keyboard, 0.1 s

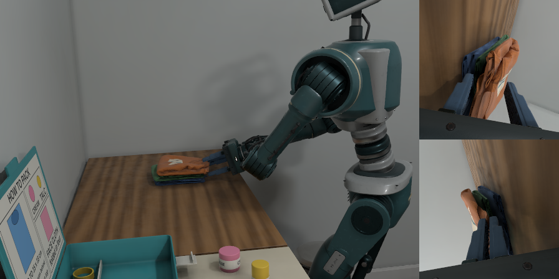R -14 540 1796, -96 24 -14, 24 97 2, 4. L -21 524 1681, -94 32 6, -32 -95 2, 47. Base. Camera 579, -1 24 97, 100 3 0

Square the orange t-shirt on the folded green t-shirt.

R> d2 w1 L> f1 w1
